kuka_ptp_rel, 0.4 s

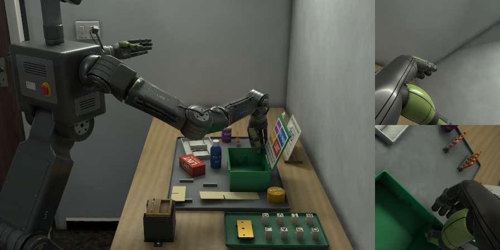R joints 36 52 -21 64 65 -75 -55, 507 -511 70, -11 -30 -95, 72 63 -28, 30, tips 15 24 124, 21 69 125, 4 69 125, -12 70 122, -27 72 110. L joints 27 13 -28 137 6 -61 113, 465 4 429, 42 -90 8, -91 -42 0, 96, tips 15 12 123, 21 -106 124, 4 -106 125, -13 -107 122, -28 -104 102. Torso joints 447. Base. Camera -907 -1270 778, 74 57 -35, 61 -79 -2

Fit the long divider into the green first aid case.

R: PTP_REL {A1 2.67, A2 1.94, A3 0.53, A4 3.18, A5 0.62, A6 -4.78, A7 2.26}
R: GRIP(30.4)
L: PTP_REL {A1 0.02, A2 -0.01, A3 -0.01, A4 -0.05, A5 0.00, A6 0.01, A7 0.00}
